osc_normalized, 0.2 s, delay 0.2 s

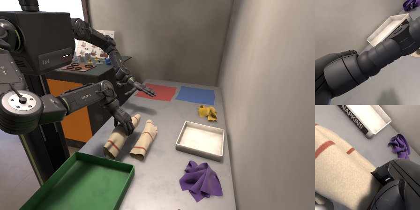R 447 -53 903, -14 0 -99, 99 0 -14, 56, tips 14 9 104, 17 79 107, 3 76 105, -10 74 102, -23 74 92. L 426 280 892, 31 -6 -95, -94 16 -31, 81, tips 102 -1 26, 23 -121 81, 4 -129 85, -14 -120 84, -32 -103 72. Base. Camera 755 -643 1383, -22 85 -48, 97 26 3

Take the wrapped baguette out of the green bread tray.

[-0.014, 0.056, -0.068, 0.000, 0.000, 0.000, -0.03, 0.000, 0.000, 0.000, 0.000, 0.000, 0.000, 0.000, 0.000, 0.000, 0.000, 0.000, 0.000, 0.000, 0.000, 0.000, 0.000, 0.000, 0.000, 0.000, 0.000, 0.000, -1.00, 0.000, 0.000, 0.000, 0.000, 0.000, 0.000, 0.000, 0.000, 0.000, 0.000, 0.000, 0.000, 0.000, 0.000, 0.000, 0.000, 0.000, 0.000]
